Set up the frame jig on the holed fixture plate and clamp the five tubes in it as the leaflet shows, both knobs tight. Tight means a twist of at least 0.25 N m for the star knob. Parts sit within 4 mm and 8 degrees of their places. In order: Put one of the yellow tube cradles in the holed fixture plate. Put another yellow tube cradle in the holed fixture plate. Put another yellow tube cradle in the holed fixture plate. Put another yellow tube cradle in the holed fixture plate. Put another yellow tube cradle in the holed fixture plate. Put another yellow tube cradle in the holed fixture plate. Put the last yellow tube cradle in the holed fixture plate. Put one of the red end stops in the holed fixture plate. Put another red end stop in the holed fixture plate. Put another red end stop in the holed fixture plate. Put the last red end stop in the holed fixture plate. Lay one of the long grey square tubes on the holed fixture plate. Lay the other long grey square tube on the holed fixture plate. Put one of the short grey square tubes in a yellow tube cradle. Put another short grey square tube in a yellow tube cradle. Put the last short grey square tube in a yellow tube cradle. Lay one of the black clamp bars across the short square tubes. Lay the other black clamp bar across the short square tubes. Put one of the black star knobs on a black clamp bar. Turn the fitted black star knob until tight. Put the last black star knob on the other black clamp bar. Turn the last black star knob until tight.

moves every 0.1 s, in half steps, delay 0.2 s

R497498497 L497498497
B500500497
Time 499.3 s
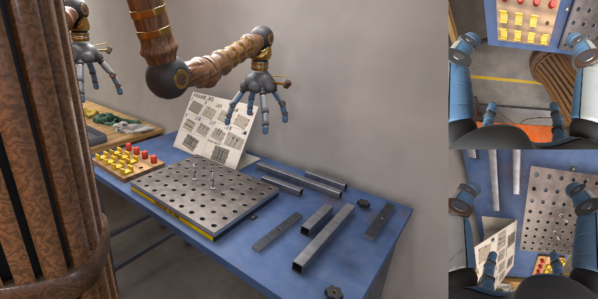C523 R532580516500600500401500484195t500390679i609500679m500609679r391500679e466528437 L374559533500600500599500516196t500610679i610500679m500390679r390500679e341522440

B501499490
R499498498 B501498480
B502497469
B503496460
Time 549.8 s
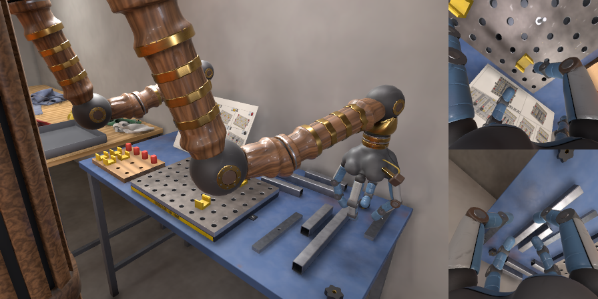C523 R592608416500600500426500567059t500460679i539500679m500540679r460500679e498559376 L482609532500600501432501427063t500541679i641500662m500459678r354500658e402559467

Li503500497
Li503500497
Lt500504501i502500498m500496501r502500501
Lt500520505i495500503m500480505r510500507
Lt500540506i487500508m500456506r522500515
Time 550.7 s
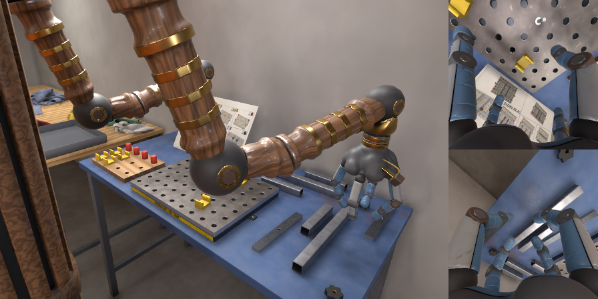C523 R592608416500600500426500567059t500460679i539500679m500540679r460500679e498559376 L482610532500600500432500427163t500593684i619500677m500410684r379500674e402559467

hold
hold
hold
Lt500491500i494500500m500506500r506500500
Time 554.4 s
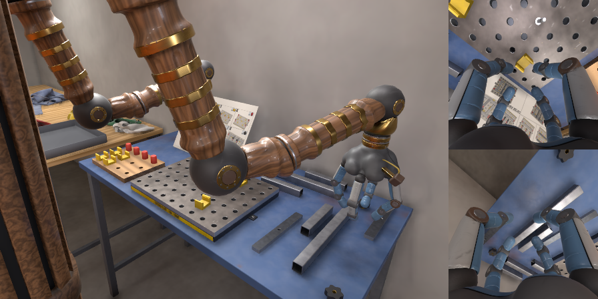C523 R592608416500600500426500567059t500460679i539500679m500540679r460500679e498559376 L482610532500600500432500427060t500540679i539500679m500461679r461500679e402559467

L419512523500482500500
L406516526500478500500
L400516530500476500500
L398516530500476500500
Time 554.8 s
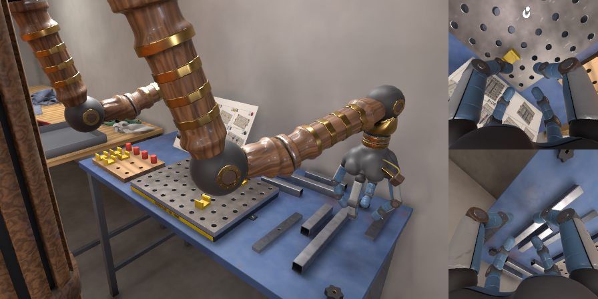C523 R592608416500600500426500567059t500460679i539500679m500540679r460500679e498559376 L467612537500600500442500419061t500540679i540500679m500460679r460500679e393562464

L398518530500476500500
L398518530500476500500
L398516530501476502500
L398516530501476502500
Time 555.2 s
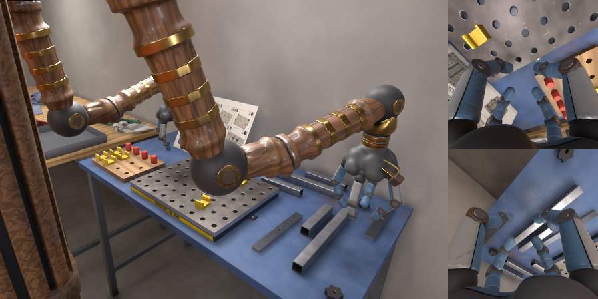C523 R592608416500600500426500567059t500460679i539500679m500540679r460500679e498559376 L447616543500600500456500410061t500540679i540500679m500460679r460500679e385563461

L400518528500476500500
L400518528500476500500
L398516530501476502500
L398516530501476502500
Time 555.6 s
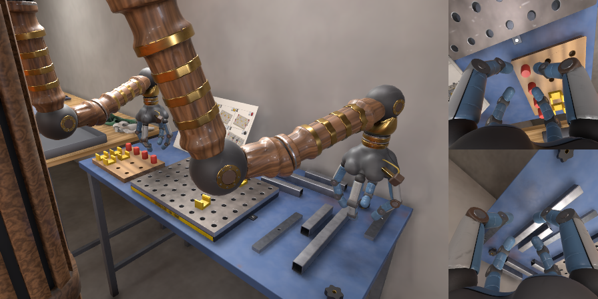C523 R592608416500600500426500567059t500460679i539500679m500540679r460500679e498559376 L425620550500600500473500404061t500540679i540500679m500460679r460500679e379564457

L400516528500476500500
L408516526500476500500
L417514523501480502500
L437510518502486501500
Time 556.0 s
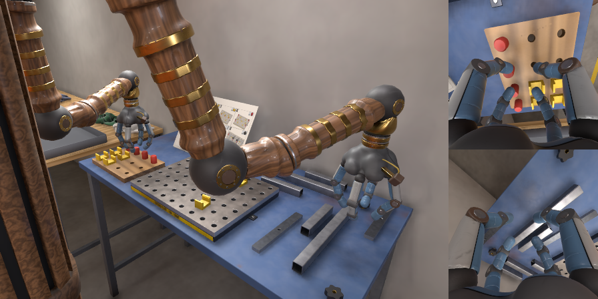C523 R592608416500600500426500567059t500460679i539500679m500540679r460500679e498559376 L403624556500600499492499400061t500540679i540500679m500460679r460500679e376564457

L457506511502490501500
L478502504
hold
hold
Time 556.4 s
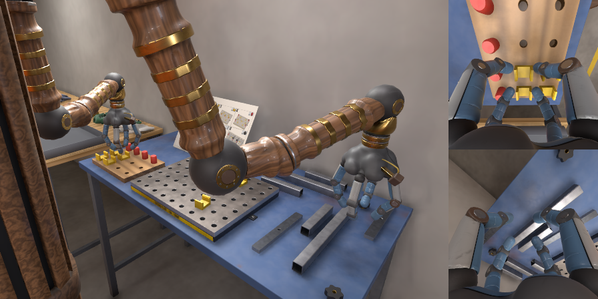C523 R592608416500600500426500567059t500460679i539500679m500540679r460500679e498559376 L388626561500600499505499400061t500540679i540500679m500460679r460500679e375564458

hold
hold
L498514501
L499528502500502500500
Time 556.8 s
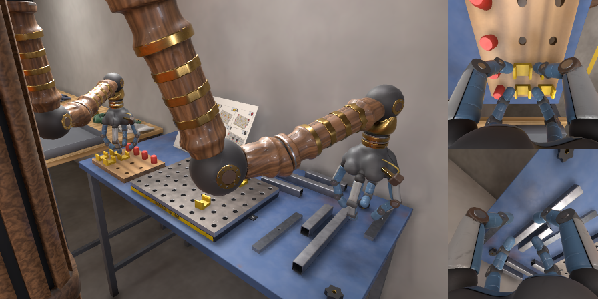C523 R592608416500600500426500567059t500460679i539500679m500540679r460500679e498559376 L388626561500600500504500400061t500540679i540500679m500460679r460500679e375564458

L500532500
L500532500502502499500
L499532498
L499526498
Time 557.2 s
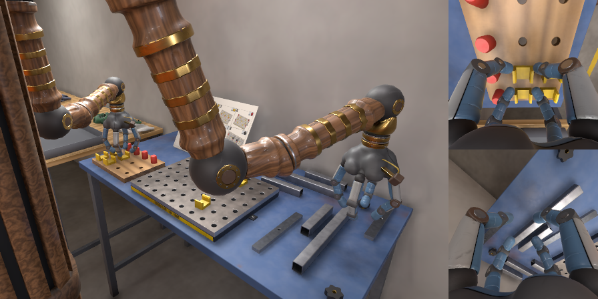C523 R592608416500600500426500567059t500460679i539500679m500540679r460500679e498559376 L388631561500600499503499400061t500540679i540500679m500460679r460500679e375564458

L498514499
L498504499
hold
Lt500497500i497500500m500503500r502500500
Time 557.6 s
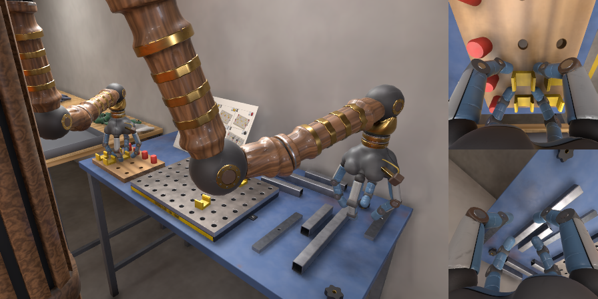C523 R592608416500600500426500567059t500460679i539500679m500540679r460500679e498559376 L388637561500600500503500400061t500540679i540500679m500460679r460500679e375564458

Lt500495500i495500500m500505500r504500500
Li495500500r505500500
Lt500495500i495500500m500505500r505500500
Lt500498500i494500500m500505500r505500500
Lt500501500i499500500m500505500r505500500
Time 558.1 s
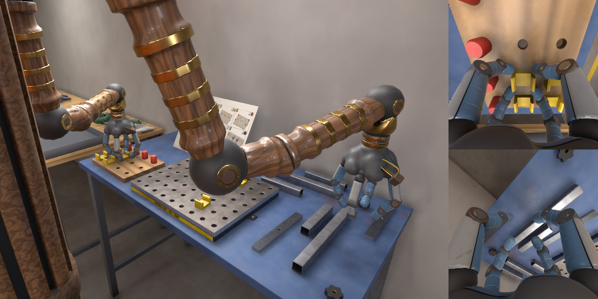C523 R592608416500600500426500567059t500460679i539500679m500540679r460500679e498559376 L388637561500600500503500400052t500536679i536500679m500464679r464500679e375564458

Lt500498499i496500498m500503499r503500499
Lt500494498i492500497m500507497r506500497
Lt500490496i487500495m500510495r510501495
Lt500490496i487499495m501511495
L498496499i489499495
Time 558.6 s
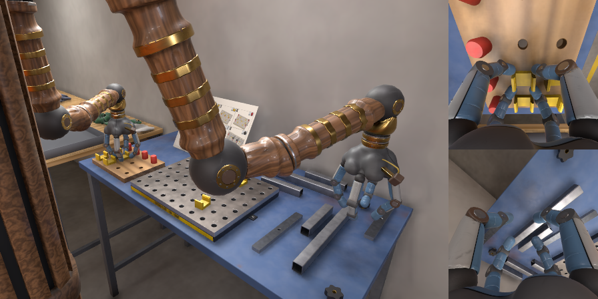C523 R592608416500600500426500567059t500460679i539500679m500540679r460500679e498559376 L388637562500600500503500400048t500535679i534500679m500467679r467499679e375564458

L498482501t500492497i491497496m503509496r509503496
L499466498r509504496
L508458490i491496496
L521456476
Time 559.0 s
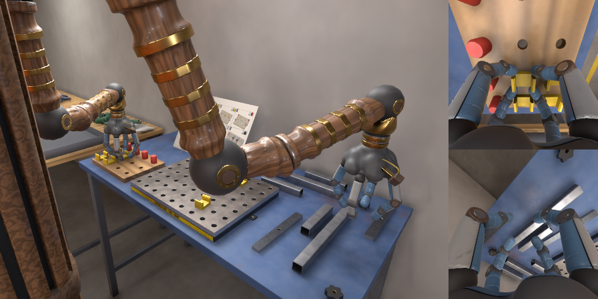C523 R592608416500600500426500567059t500460679i539500679m500540679r460500679e498559376 L388636561500600500503500400045t500533678i531502678m498468678r468498678e375564458

L540462455m504509496r509505496
L559472433
L568484420
L570492418498498501500i491495496r509506496
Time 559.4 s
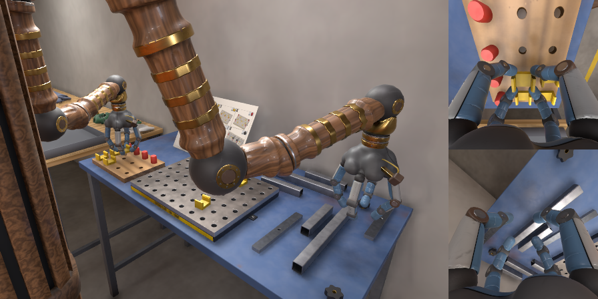C523 R592608417500600500426500567059t500460679i539500679m500540679r460500679e498559376 L393627556500600501503501400045t500533678i531502678m498468678r468498678e373564453

L570496420e470498471
L571498422
L570500420i491494496m505509496r509507496
L570500420
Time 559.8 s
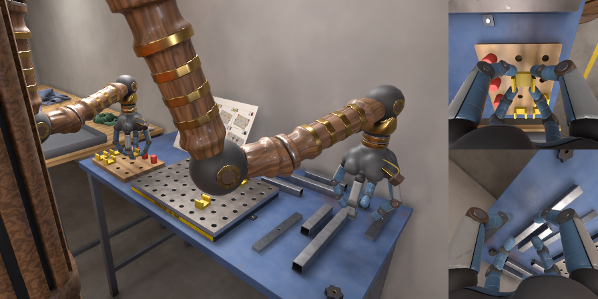C523 R592608416500600500426500567059t500460679i539500679m500540679r460500679e498559376 L409625538499600501504501400045t500533678i531501678m498468678r468499678e366564444

L572498419
L572498419
L570500420
L569502422499498498500i491494496m506510496r509507496
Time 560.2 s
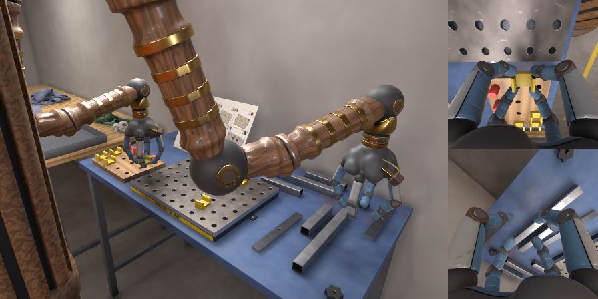C523 R592608416500600500426500567059t500460679i539500679m500540679r460500679e498559376 L425625521499600501504501400045t500533678i531501678m498468678r468499678e361564439

L566504427
L557504434
L541508450
L527510468
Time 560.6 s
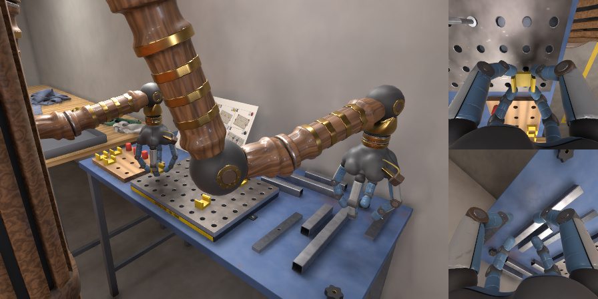C523 R592608416500600500426500567059t500460679i539500679m500540679r460500679e498559376 L443626502499600501505501400045t500533678i531501678m498468678r468499678e361563438

L511504485i491493496m507509496
L501500496
hold
hold
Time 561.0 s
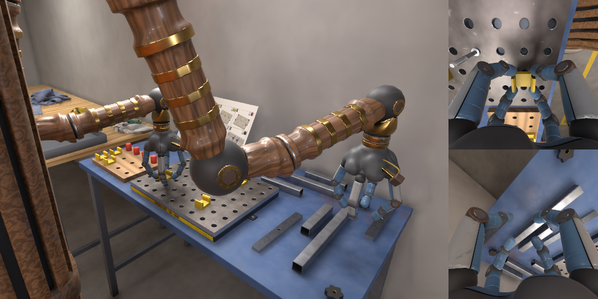C523 R592608416500600500426500567059t500460679i539500679m500540679r460500679e498559376 L448627495499600501505501400045t500533678i531501678m499468678r468499678e361563438

L496502501499502496500
L496506499499504496500
L496508499
L498510499
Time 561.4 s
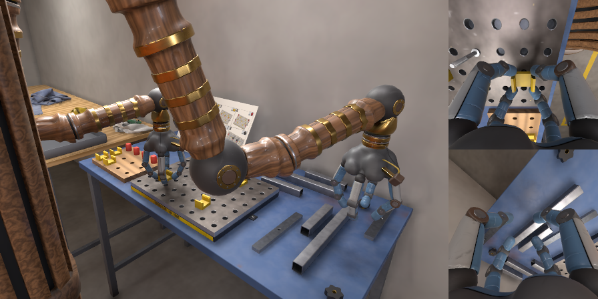C523 R592608416500600500426500567059t500460679i539500679m500540679r460500679e498559376 L448628496500600500504500400045t500533678i532501678m499468678r468499678e361563438

L498512499
L498514499
L498516501
L498516501
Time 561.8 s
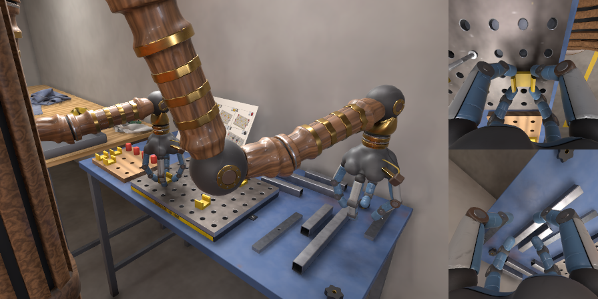C523 R592608416500600500426500567059t500460679i539500679m500540679r460500679e498559376 L448631495501600500503500400045t500533678i532501678m499468678r468499678e360563437

hold
hold
hold
L498502501t500496498i495496498m504505498r505504498
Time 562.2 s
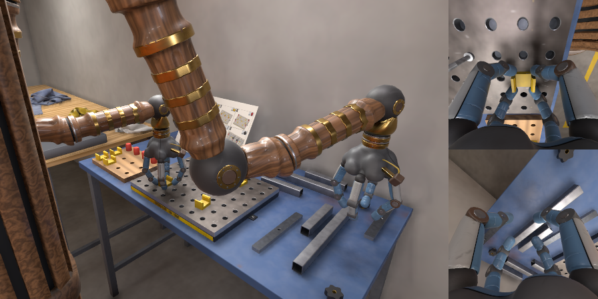C523 R592608416500600500426500567059t500460679i539500679m500540679r460500679e498559376 L448634495501600500503500400045t500533678i532501678m499468678r468499678e360563437

Lt500501500i499500500m500501500r501500500
L498500501i501500500m500499500r499500500
Lt500501500i502499500m501498500r498500500
Lt500502500i503499500m501497500r498501500
L496500499t500503500i503499500m501497500r497501500
Lt500506500i507499500m501494500r494501500
Lt500506500i505499500m501495500r493501500
Lt500506500r495501500
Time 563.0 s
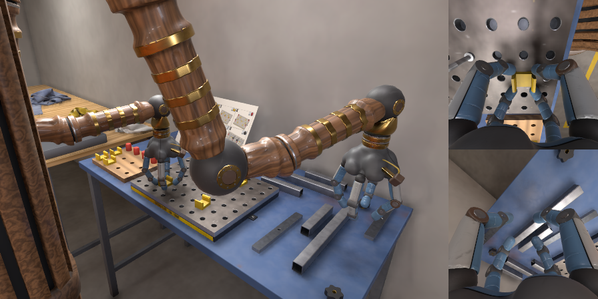C523 R592608416500600500426500567059t500460679i539500679m500540679r460500679e498559376 L448634495501600500503500400052t500536678i535501679m498465678r466499678e360563437

Lm501498501r498501501
Lt500500501
Lt500497500i496500499m501503499r503500500
L498490501t500493498i492500497m501508497r507500497
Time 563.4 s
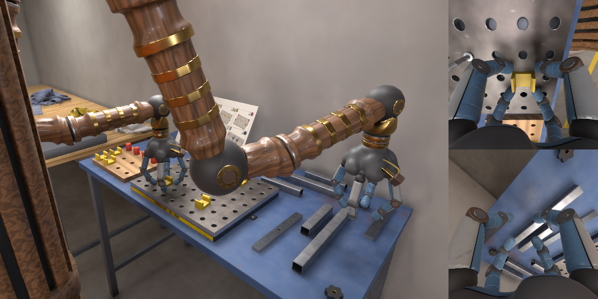C523 R592608416500600500426500567059t500460679i539500679m500540679r460500679e498559376 L448634495501600500503500400063t500543678i539500679m499460678r460500678e360563437

L498476501t500491497i489500496m500512496r511500496
L494464502t500501500i504500501m500497501r497500501
L485458506t500504502i508499503m500493503
L467462523t500505502i509499503m501491503r492501503
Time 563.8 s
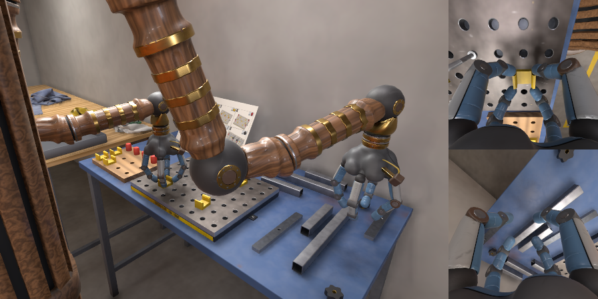C523 R592608416500600500426500567059t500460679i539500679m500540679r460500679e498559376 L448630495501600500503500400050t500536677i533501676m499467676r467499676e360563437

L441478542t500502501i504500501m500496501r497500501
L422490557i501500500m500499500
L413498564i499500500
L411502564501498502500t500499500m500501500
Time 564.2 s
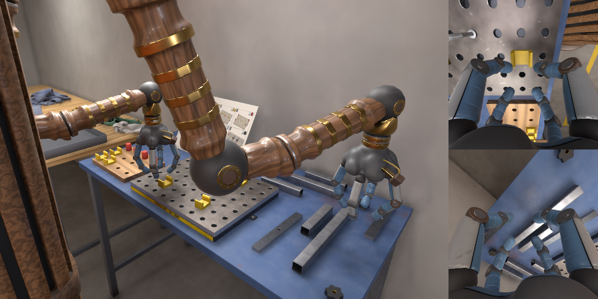C523 R592608416500600500426500567059t500460679i539500679m500540679r460500679e498559376 L438624502501600500503500400062t500541679i541500679m500459679r460500679e358563436

L411504564
L412504566
L411506564
L411506564
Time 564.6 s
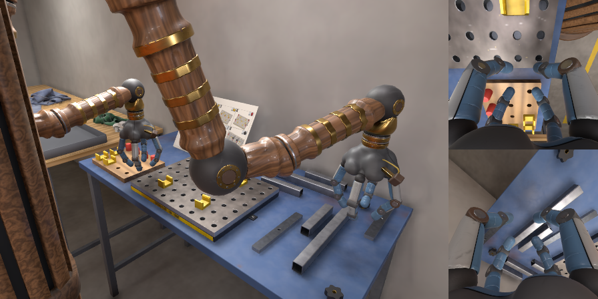C523 R592608416500600500426500567059t500460679i539500679m500540679r460500679e498559376 L419624517501600500504499400061t500540679i541500679m500460679r460500679e356562434

L411506564
L411504564501498502500e510504524
L411504564
L415506561
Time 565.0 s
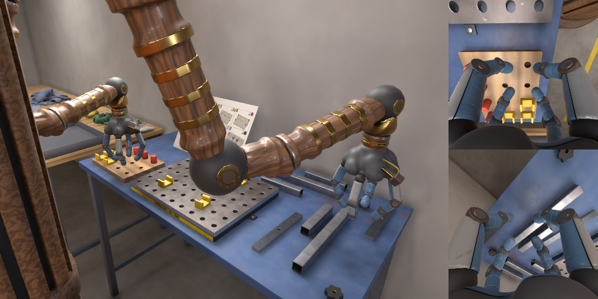C523 R592608416500600500426500567059t500460679i539500679m500540679r460500679e498559376 L399626531501600499504499400061t500540679i540500679m500460679r460500679e358563436

L420506558
L434504548
L453500535
L472500520
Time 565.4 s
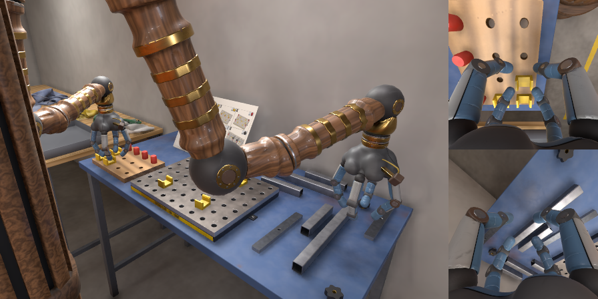C523 R592608416500600500426500567059t500460679i539500679m500540679r460500679e498559376 L381627545501600499504499400061t500540679i540500679m500460679r460500679e362564442

L489500505
hold
hold
hold
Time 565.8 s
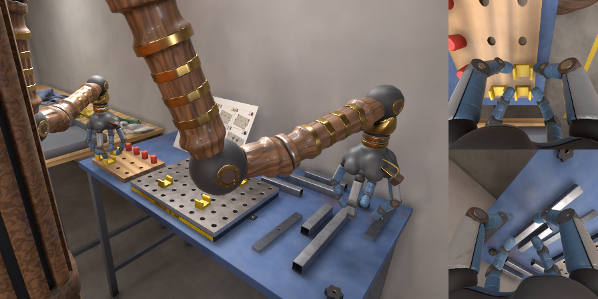C523 R592608416500600500426500567059t500460679i539500679m500540679r460500679e498559376 L376627549501600499505499400061t500540679i540500679m500460679r460500679e365564446

L500512500500498500500
L501524502502496501500
L500530500502496501500
L499532498
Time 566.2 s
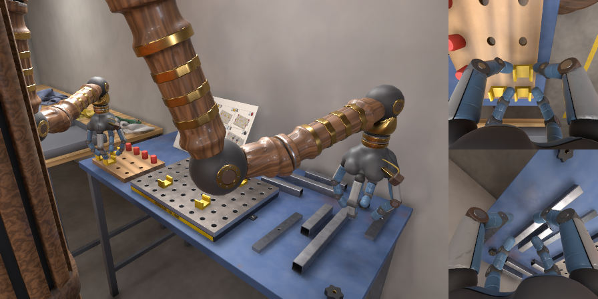C523 R592608416500600500426500567059t500460679i539500679m500540679r460500679e498559376 L376629549500600500506500400061t500540679i540500679m500460679r460500679e365564446

L498530499
L498524499
L498512499
hold
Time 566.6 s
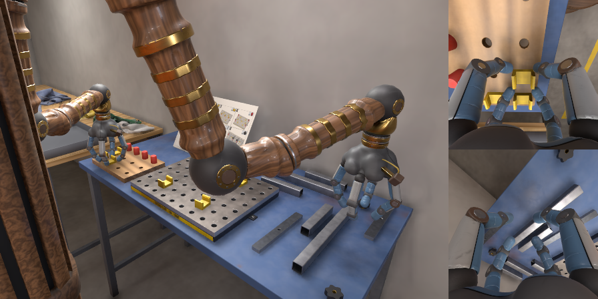C523 R592608416500600500426500567059t500460679i539500679m500540679r460500679e498559376 L376636549499600500507500400060t500540679i540500679m500460679r460500679e364564445

Lm500499500
Lt500497500i496500500m500503500r503500500
Lt500495500i494500500m500505500r505500500
Lt500495500i494500500m500505500
L499500498t500495500i494500500m500505500r505500500
